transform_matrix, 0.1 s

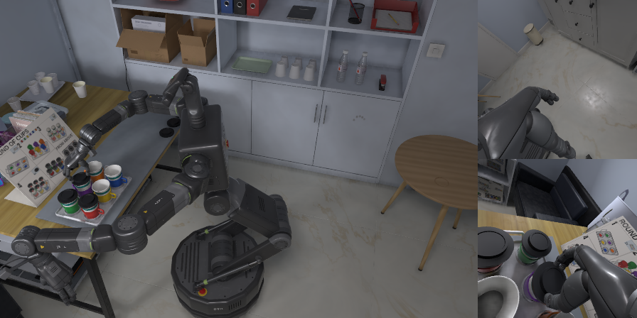R 598 -62 883, 0 -1 -100, 91 42 0, 52, tips 15 13 124, 24 80 125, 6 80 125, -10 42 59, -21 40 54. L 496 553 941, 25 -9 -97, 83 -49 26, 93, tips 15 7 124, 24 -101 126, 6 -101 126, -10 -41 66, -22 -39 59. Base. Camera -85 1235 2094, -3 -75 -66, -100 5 -1
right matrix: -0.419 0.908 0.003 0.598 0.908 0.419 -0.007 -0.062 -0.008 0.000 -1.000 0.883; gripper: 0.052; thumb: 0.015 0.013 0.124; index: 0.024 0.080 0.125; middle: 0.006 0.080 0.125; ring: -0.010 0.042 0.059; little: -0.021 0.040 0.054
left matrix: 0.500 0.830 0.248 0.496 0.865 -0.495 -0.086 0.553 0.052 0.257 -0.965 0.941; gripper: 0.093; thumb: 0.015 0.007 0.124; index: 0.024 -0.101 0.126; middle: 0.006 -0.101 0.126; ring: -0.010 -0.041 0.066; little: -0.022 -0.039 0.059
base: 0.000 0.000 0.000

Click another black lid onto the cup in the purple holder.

right matrix: -0.419 0.908 0.004 0.597 0.908 0.419 -0.007 -0.062 -0.008 0.001 -1.000 0.877; gripper: 0.038; thumb: 0.015 0.014 0.125; middle: 0.006 0.079 0.126
left thumb: 0.015 0.007 0.125; little: -0.021 -0.039 0.059
